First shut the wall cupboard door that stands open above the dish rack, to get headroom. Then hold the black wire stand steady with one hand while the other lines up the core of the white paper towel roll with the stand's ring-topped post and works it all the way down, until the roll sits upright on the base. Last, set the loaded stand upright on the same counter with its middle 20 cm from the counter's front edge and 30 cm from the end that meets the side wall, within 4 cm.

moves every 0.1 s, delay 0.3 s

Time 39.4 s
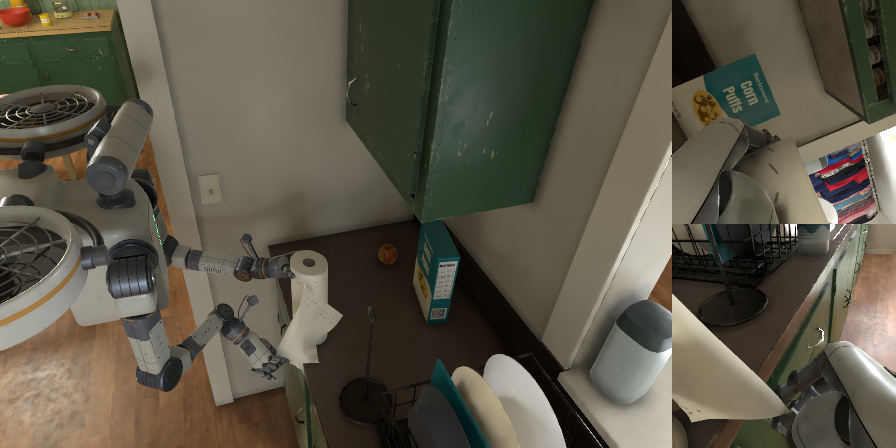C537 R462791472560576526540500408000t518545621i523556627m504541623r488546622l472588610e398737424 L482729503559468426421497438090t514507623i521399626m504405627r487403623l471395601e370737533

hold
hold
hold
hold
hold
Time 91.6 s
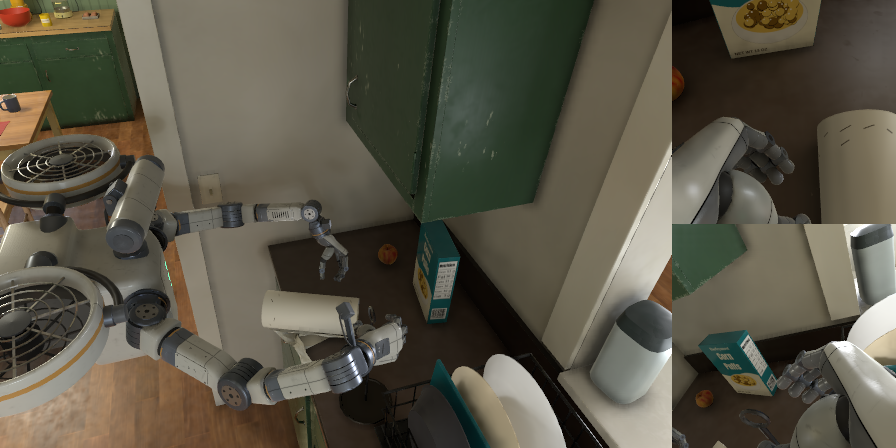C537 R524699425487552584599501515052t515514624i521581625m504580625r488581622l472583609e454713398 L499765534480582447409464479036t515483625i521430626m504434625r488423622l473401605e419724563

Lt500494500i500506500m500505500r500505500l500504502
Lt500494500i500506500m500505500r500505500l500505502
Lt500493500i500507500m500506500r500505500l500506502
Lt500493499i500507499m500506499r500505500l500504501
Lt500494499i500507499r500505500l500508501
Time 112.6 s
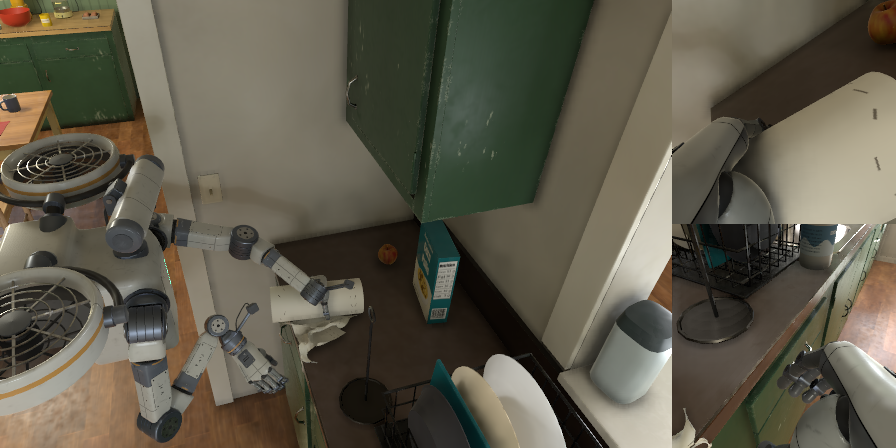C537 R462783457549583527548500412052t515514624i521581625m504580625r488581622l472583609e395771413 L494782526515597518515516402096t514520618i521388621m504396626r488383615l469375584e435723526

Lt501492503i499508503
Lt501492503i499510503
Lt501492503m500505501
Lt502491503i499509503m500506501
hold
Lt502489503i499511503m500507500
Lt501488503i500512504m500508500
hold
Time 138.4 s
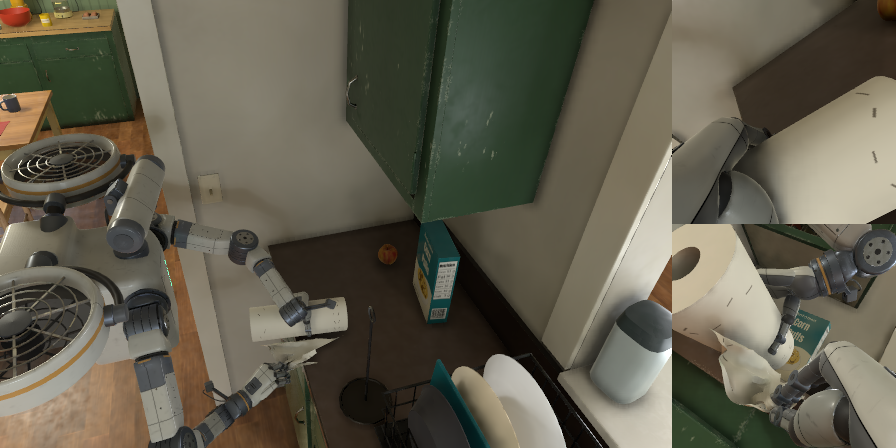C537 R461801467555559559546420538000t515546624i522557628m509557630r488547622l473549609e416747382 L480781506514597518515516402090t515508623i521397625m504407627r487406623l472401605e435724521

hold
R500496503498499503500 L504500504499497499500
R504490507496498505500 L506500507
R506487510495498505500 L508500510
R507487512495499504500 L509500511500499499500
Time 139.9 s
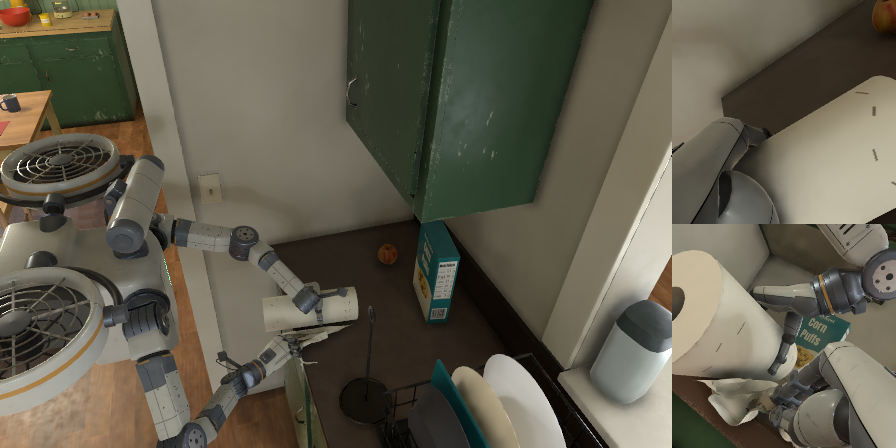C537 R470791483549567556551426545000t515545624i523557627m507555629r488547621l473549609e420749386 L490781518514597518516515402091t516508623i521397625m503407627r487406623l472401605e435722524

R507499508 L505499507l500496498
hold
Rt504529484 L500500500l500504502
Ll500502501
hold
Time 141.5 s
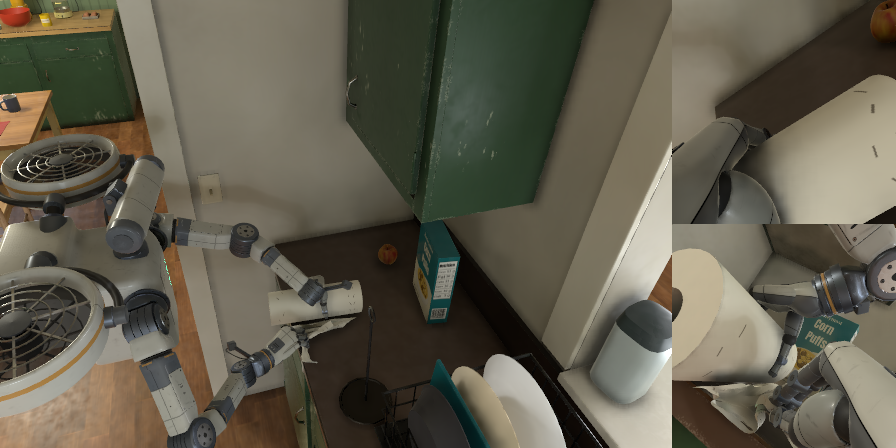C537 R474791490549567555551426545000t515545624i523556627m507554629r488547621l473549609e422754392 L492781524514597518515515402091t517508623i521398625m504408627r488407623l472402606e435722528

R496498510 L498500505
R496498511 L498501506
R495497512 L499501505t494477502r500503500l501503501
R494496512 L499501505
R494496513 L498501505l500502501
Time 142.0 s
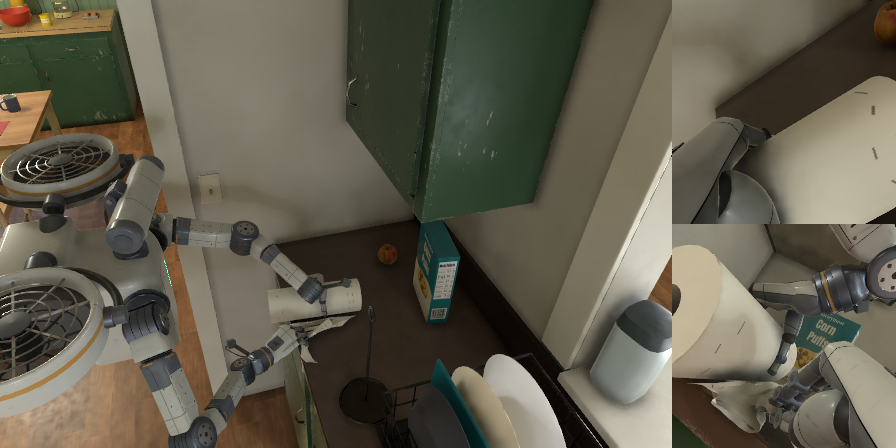C537 R473791492549568555551427545000t514544624i523554627m507553629r488547621l473549609e422755393 L491781526515597518515515402091t515509623i521398625m504408627r488407622l473402606e434722531

R494497515 L498500506t496477502r500504500l500496498
R493496516 L498500506l500501501
R492495516 L498501506t497477502m501508500l500505502
R492495517 L498501506
R491495519 L498500506m501508499r500503500l500502501
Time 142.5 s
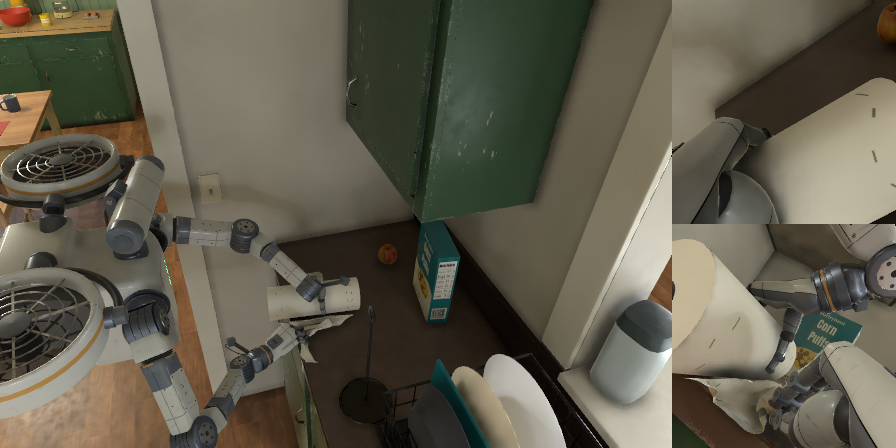C537 R473791494550568554551427545000t514543624i522553626m506552629r488547622l473549609e422756395 L491781528515597518515516402091t514508623i521398625m504407627r487407622l473399604e434722533

R491495520 L498500506t498477502l499495498
R499500502500500500500 L499500502
Lr500505501l500502501
Ll500503501
hold
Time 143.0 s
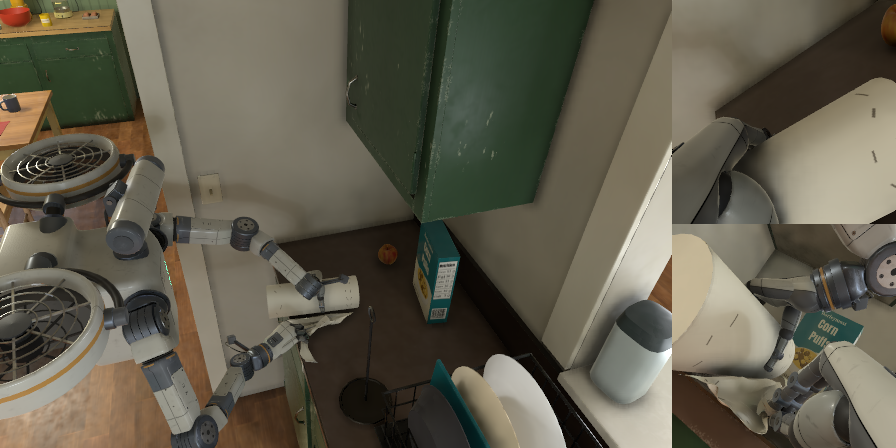C537 R473791495551568553552427545000t513542624i522551626m506552628r488547622l473549609e422757395 L490781530515597518515516402091t514508623i521397625m504407627r487406622l472399604e433722535

Lt499477502r500504501l499499500
Lm500510500l499496498
hold
L497500503500498500500t500478502r500503500l500501500
L492500507500494500500i500512503m500509499l500498499
L486500511500490500500
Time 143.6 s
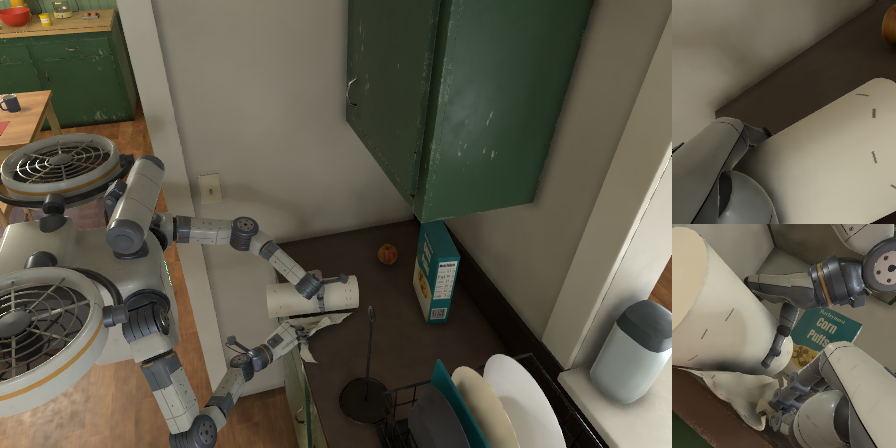C537 R473792494551568552552427544000t513542624i522551626m506552629r488547622l473549609e422757395 L490781530515597518515516402091t513508623i521397625m504407627r488406623l472398604e434722535

L482500514499486500500
L481500515499485500500t501478502r500504501l500501501
L481500515500485501500e497499510
L483500513500487501500l500503502e500493508
L487500511500490500500r500503500l500504502e500493507
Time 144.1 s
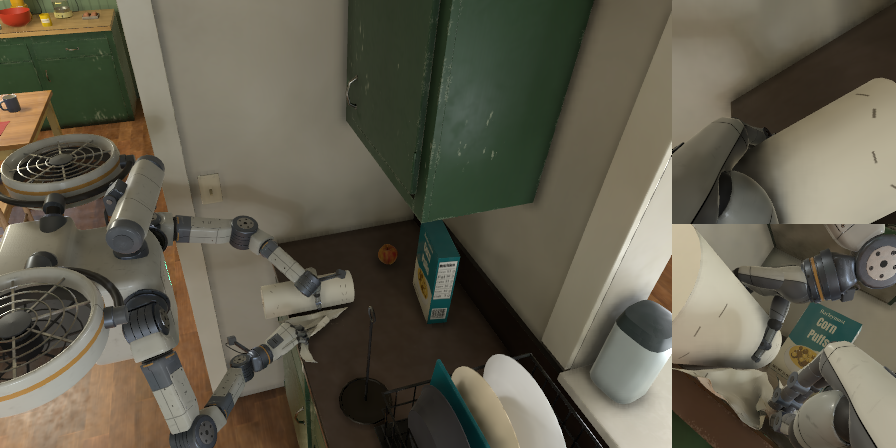C537 R473792494551568552552427544000t513542624i522552626m506552629r488547622l473549609e422757395 L484781535512597520531515406091t513508623i522397625m504406627r488406622l472395602e432723539

L492499508500493500500e500496504
Le500499501
Lt503478502i499512503l500498499
L500500503
hold
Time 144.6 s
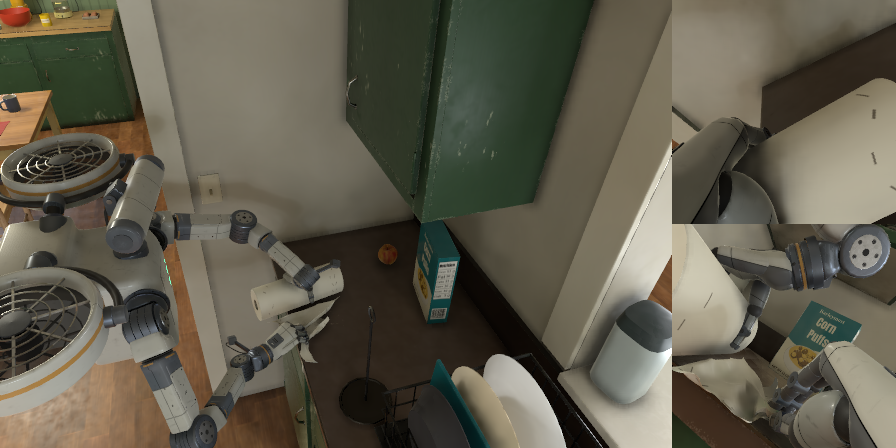C537 R474792494551568552552427544000t513542624i522552626m506552629r488547622l473549609e422757395 L477781539509597521546515413091t512508623i522397625m504406627r488406623l472399604e431721543

Lt504478502l500502501
Ll500504502
L501500504500500500500
L501500506500501500500r499504501l499500500
L501500506500502500500
L501500506
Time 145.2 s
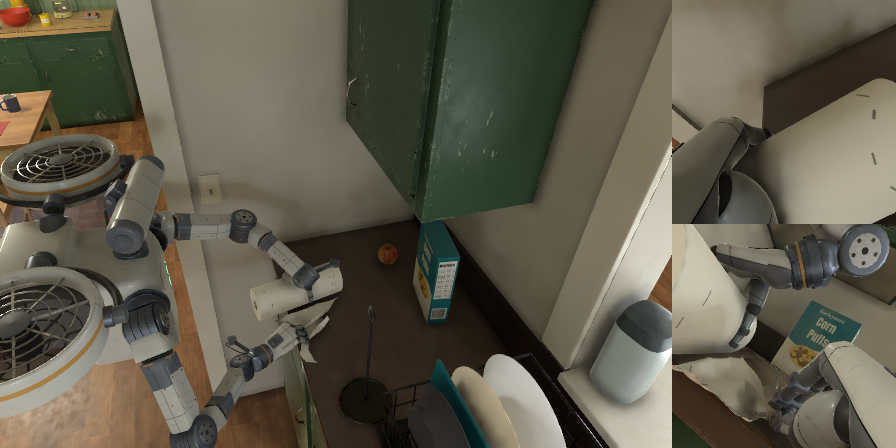C537 R473792494551568552552427544000t513542624i522552626m506552629r488547622l473549609e422757395 L476781539508597521546515413091t513508623i521397625m504406627r488406623l472399604e431721543

L502500505501500500500t504478502r500503500
hold
hold
L501500504500500500500t505478502l500501501
L501500505500501500500
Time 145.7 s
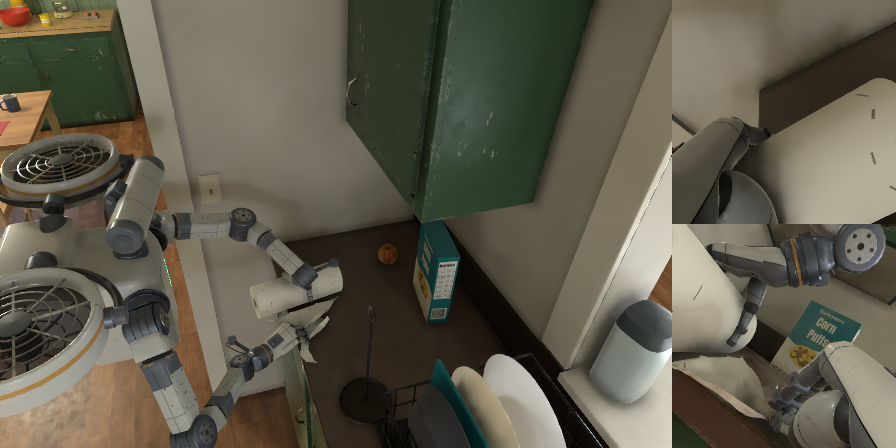C537 R473792494551568552552427544000t513542624i522552626m506552629r488547622l473549609e422757395 L477781540509597521543515411091t513508623i521397625m504406627r487406623l471398603e431721545

L501500507500502500500l500503501
L502500507l501507503
L502500506501500500500l500503501
Lr500504500l500498499
hold
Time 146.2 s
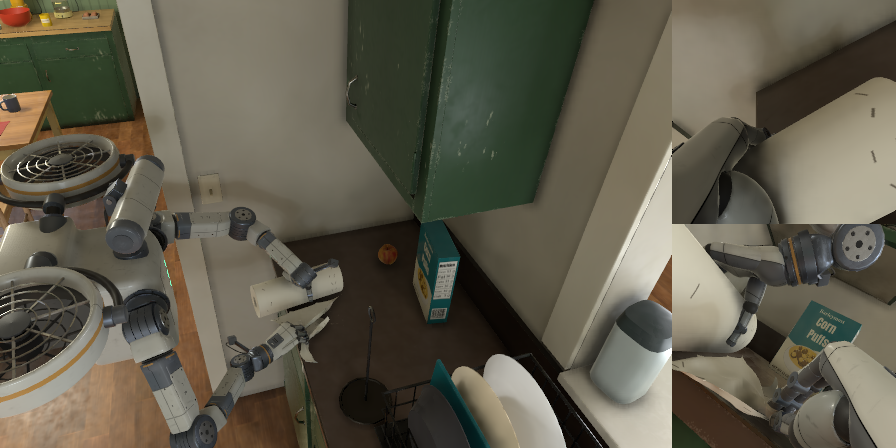C537 R473792494551568552552427544000t513542624i522552626m506552629r488547622l473549609e422757395 L477781541510597520540515409091t514508623i521397625m504407627r487406623l471400604e430720547

hold
L501500505501500500500
L501500507501501500500l500501501
L502500508500502500500
L502500508500502500500t503478502l500503501
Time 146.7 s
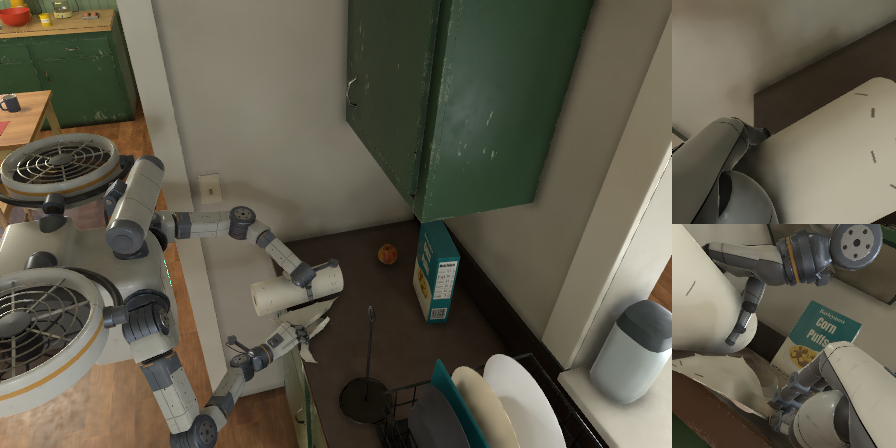C537 R473792494551568552552427544000t513542624i522552626m506552629r488547622l473549609e422757395 L477781541510597520538515409091t514508623i521397625m504407627r487406623l471399604e430720547

Ll500507503
R497498504 Ll500504502
Lt501477502l500498499
hold
L501500506l500501500
R496498505 L501500507
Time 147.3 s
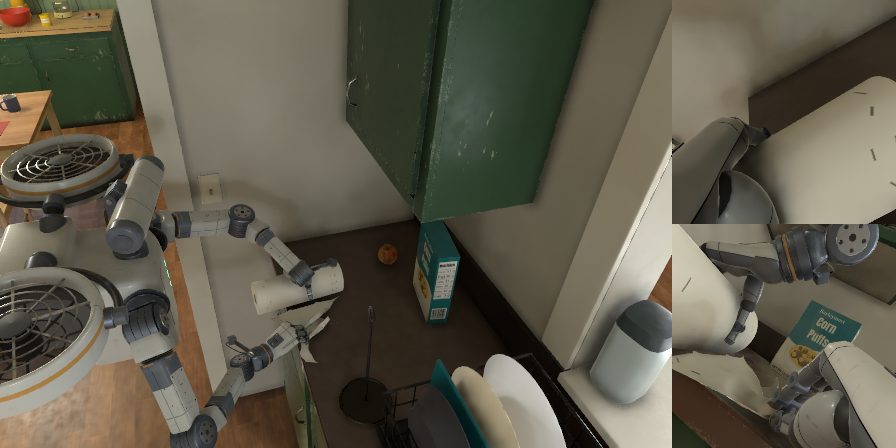C537 R473792494551568552552427544000t513542624i522552626m506552629r488547622l473549609e422757396 L477781542511598519535514407091t515508623i521397625m503407627r487407623l471401605e429720548

R495498507 L501500509t501478502l501494497
R494498508 L501500510502500500500
R494498509 L501500511l500496498
R494498510 L500500511m500508500l499504502
R493497511 L500500512l499506503
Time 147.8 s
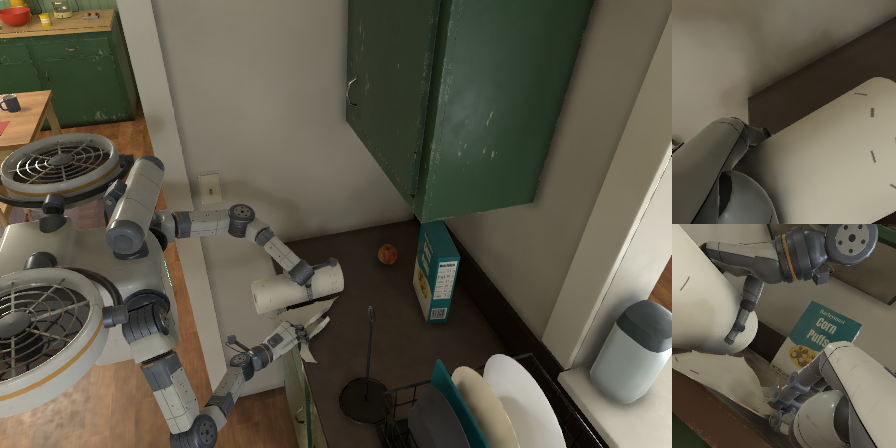C537 R473792495551568552552427544000t513542624i522552626m506552629r488547622l473549609e422757396 L477781543511598519535514407092t514509623i521397625m503407627r487407623l472397603e429720549

R492497512 L500500513501500501500
R491497512 L500500513l500498499
R491497512 Ll501494497
hold
Ll501499499
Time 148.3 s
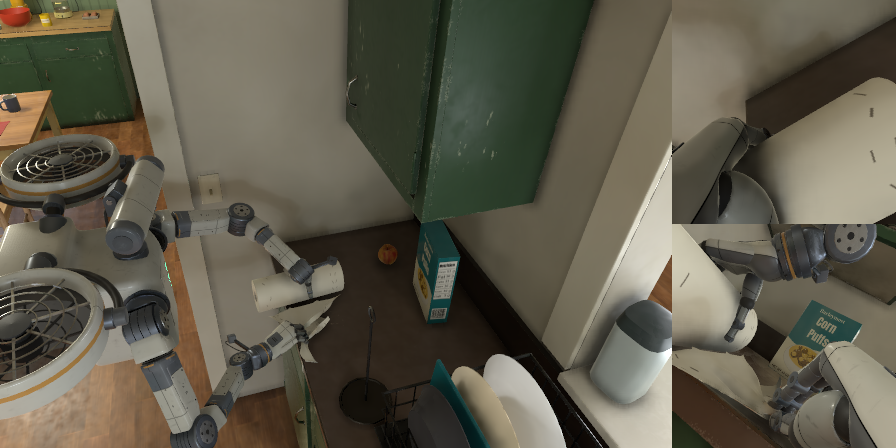C537 R473792495552568551552427544000t513542624i522552626m506552628r487547622l473549609e422758397 L477781544511598518533513407092t514509623i520397625m503407627r487407623l471400604e428719551

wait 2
R492496513 L500501511l500498499
R491496514 L500501513
R490496514 L499501514
R489496515 L499501514l500501501
R489496516 L499501514
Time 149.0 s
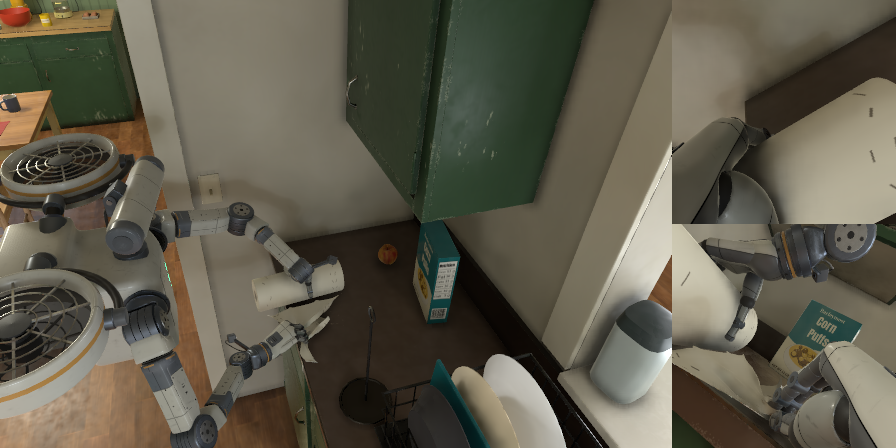C537 R473792496552568551552427544000t513542624i522552626m506552628r487547622l473549609e422759397 L478781545512598518533513407092t514510623i520397625m503407627r487407623l472394601e428719551

R489496516 L499501515
Ll500502501
R489496515 Lt502470503i500518504m501508498r501502499
hold
Ll500503502
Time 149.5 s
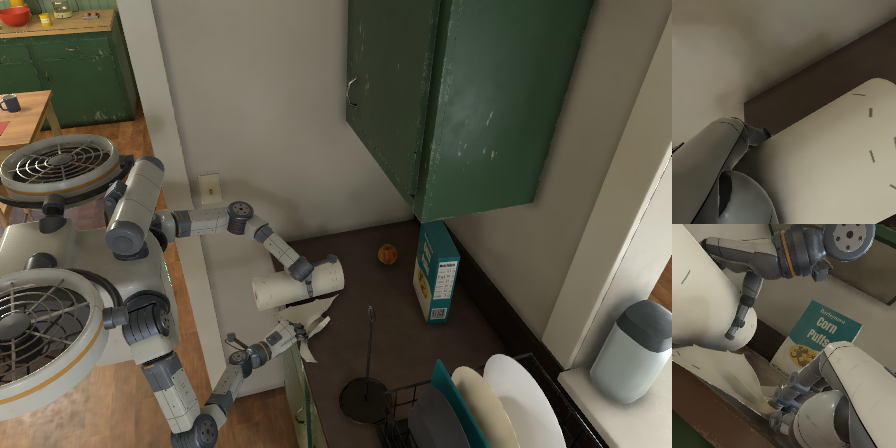C537 R473792496553568550552427544000t513542624i522552626m506552628r487548622l473549609e421759398 L478781546512598518533513407093t513510623i520398625m503407627r487407623l472396602e428719552

hold
R489496516 L499502513
R488496517 L499502514e500497501
R488496517 L499503514502499500500
R487496518 L499503515t503468503r501500500
R487496519 L499503516502499501500
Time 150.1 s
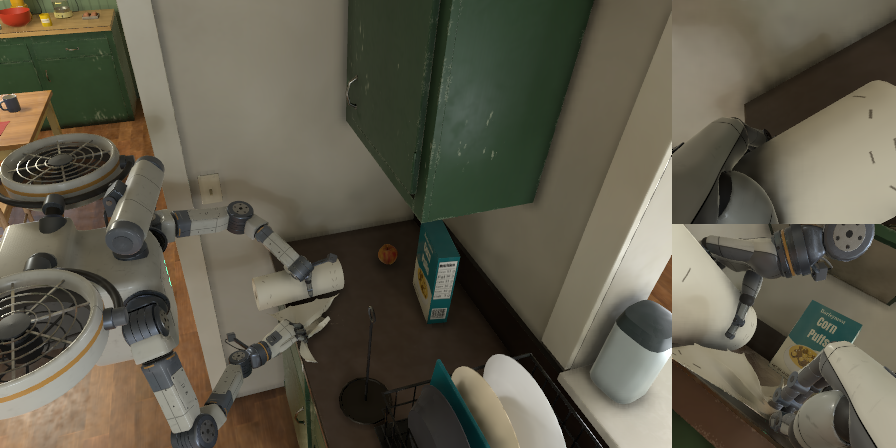C537 R473792496553568550552427544000t513542624i522552626m506552628r487548622l473549609e421759398 L477780547512598518533513407092t513512622i520401626m503408626r487407622l472400605e428718552

R487496519 L500504516
Lr500502500
hold
hold
R487496518 L499504515
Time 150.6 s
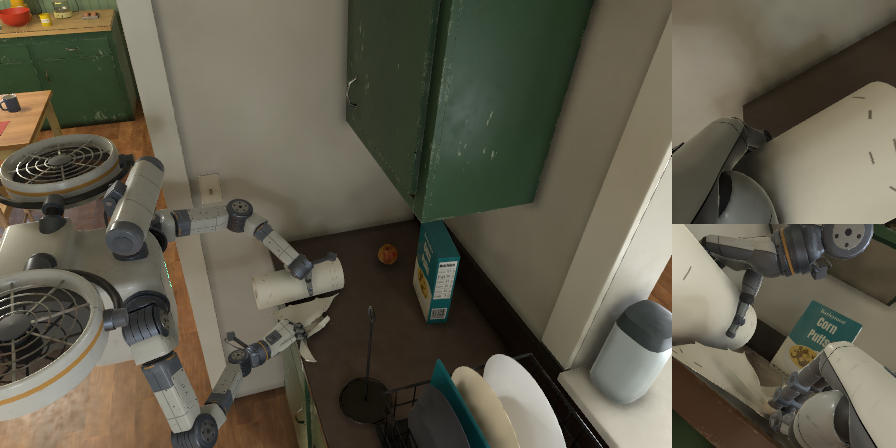C537 R472792497553568550553427544000t513542624i522552626m506552628r487548622l473549609e421760399 L478780548512598518533513406092t512512622i520401626m503408626r488407622l472400605e427718553

R486496518 L499504516r500501500
R486496519 L499504516
L499504517
R486496519 L499504517
L498504517
R486496519
hold
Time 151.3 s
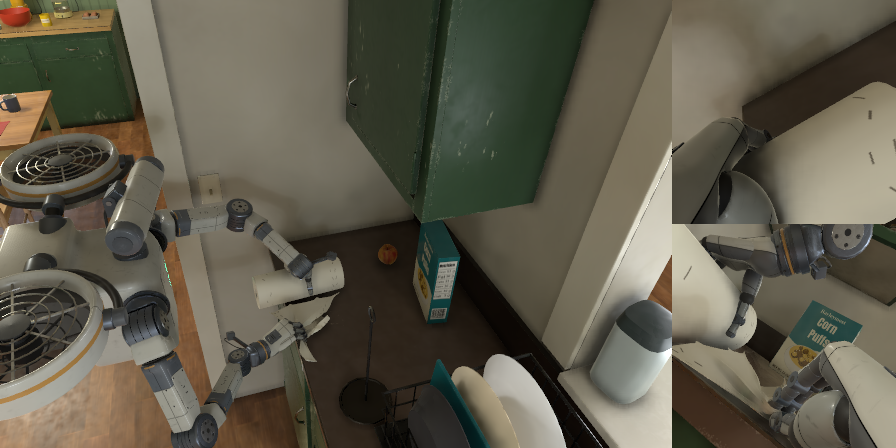C537 R472792497553568550553427544000t513542624i522553626m506552628r487548622l473549609e421760399 L478780548513598517533513406092t512512622i520402626m503408626r488407622l472400605e427718554

hold
L499503517
R486495519 L499502517
L498501517503499501500
R485496519 L498500517
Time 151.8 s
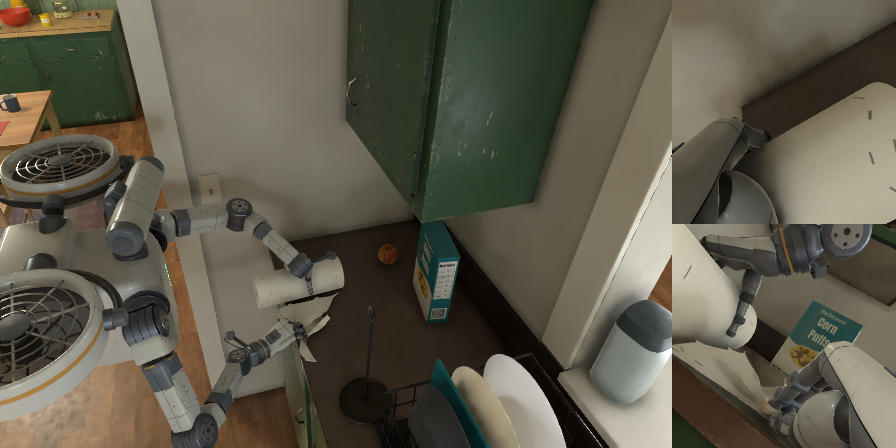C537 R472792498553568550553427544000t513542624i522553626m506552628r487548622l473549609e421760400 L478780549513598517532512406092t512512622i520402627m503408626r488407622l472400605e427718554

R485496519 L499499518
R485496519 L499499517
hold
hold
hold
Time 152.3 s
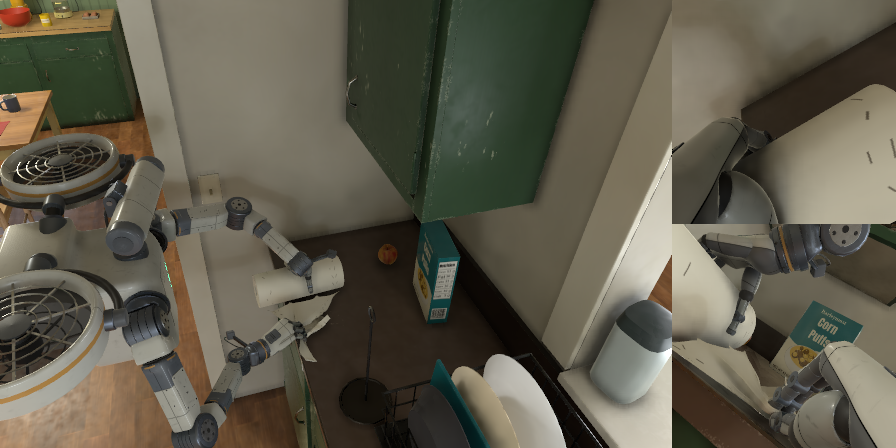C537 R472792498554568550553427543000t513542624i522553626m506552628r487548622l473549609e421760400 L478779550513598517532512406092t512513622i520404627m503408626r488407622l472400605e426717555

hold
hold
L498500515
hold
hold
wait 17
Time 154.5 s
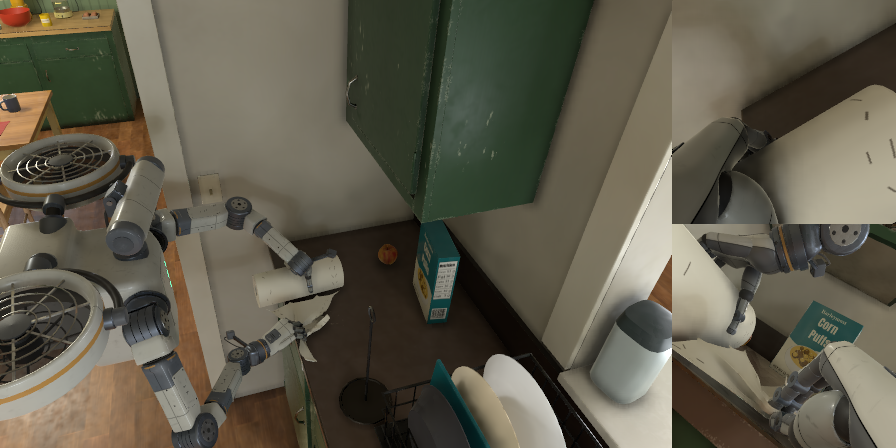C537 R472792498553568550553427543000t513542624i522553626m506552628r487548622l473549609e421760400 L478779550513598517532513406093t512514622i520404627m503408626r488407622l472400605e426717555

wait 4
R485495519 L499500516
L499500517503499501500
R485495520 L498500518
R485496520 L498500518
R484496520 L499500518
L499500518
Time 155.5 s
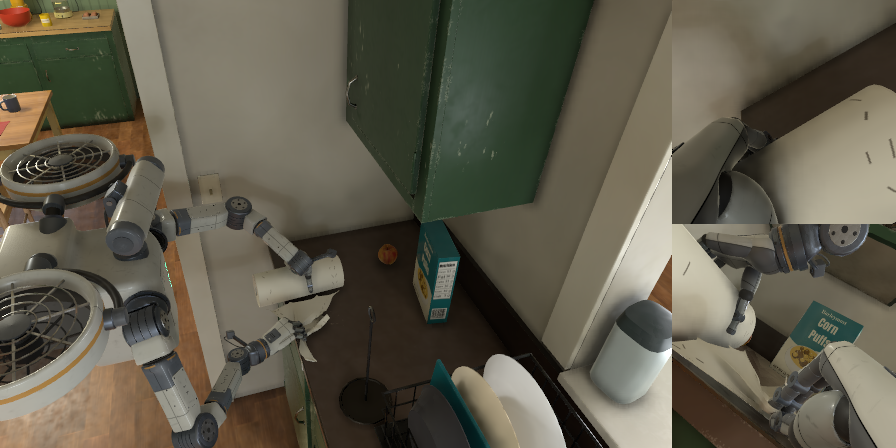C537 R472792498553568550553427543000t513541624i522553626m506552628r487548622l473549609e421760400 L478779551512598517531513406093t512514622i520404627m503408626r488407622l472400605e426717556

L499500518
hold
hold
R484496519 L498500517
R484496520 L498500519
